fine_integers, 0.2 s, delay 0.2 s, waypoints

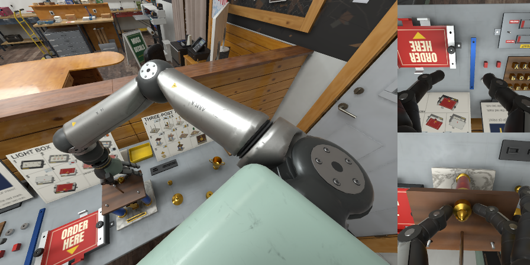R 522 74 196, -1 1 -100, -13 -99 -1, 28, tips 0 -25 145, 23 82 144, 0 21 147, -23 81 144. L 513 500 262, 0 0 -100, 33 94 0, 55, tips 0 37 145, 23 -102 129, 0 -36 147, -23 -103 129. Base. Camera 117 -46 786, 51 -42 -75, -63 -77 0
52239,7396,19561,-31287,2069,87,2782,0,-2488,14545,2303,8177,14396,0,2064,14674,-2303,8060,14376,51338,49970,26192,-5303,-30921,46,5540,0,3727,14450,2303,-10212,12928,0,-3583,14669,-2303,-10300,12863,0,0,0

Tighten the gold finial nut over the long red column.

52350,7462,19572,-29473,-10741,25,3045,0,-2533,14444,2303,9382,13615,0,2221,14671,-2303,9680,13395,51379,50035,26137,-5302,-30918,36,5572,0,3771,14455,2303,-10140,12977,0,-3631,14672,-2303,-10241,12895,23,-27,5
